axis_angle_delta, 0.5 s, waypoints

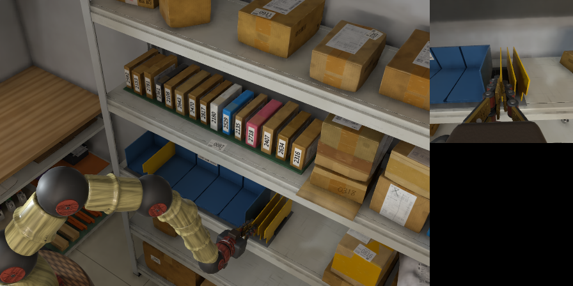R 747 -267 85, 94 1 -35, 1 -100 0, 2. Base. Camera -233 -797 1483, 61 43 -67, 58 -81 0

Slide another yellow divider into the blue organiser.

position: -18.4 0.2 1.6; rotation: -0.80 -0.59 0.14 0.1; gripper: 0.0
base: 0.0 0.0 0.0
